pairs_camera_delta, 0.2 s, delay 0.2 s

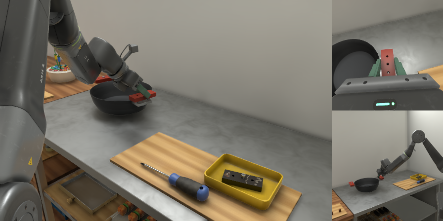R -82 -64 970, 53 48 70, 63 33 -70, 36. Base. Camera 1312, 1 -91 -41

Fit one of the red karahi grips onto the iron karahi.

position x=-1 y=+10 z=+5 rotation rx=+0.1 ry=+0.0 rz=+0.0 grip=-10 | base forward=+0 left=+0 turn_left=+0.0
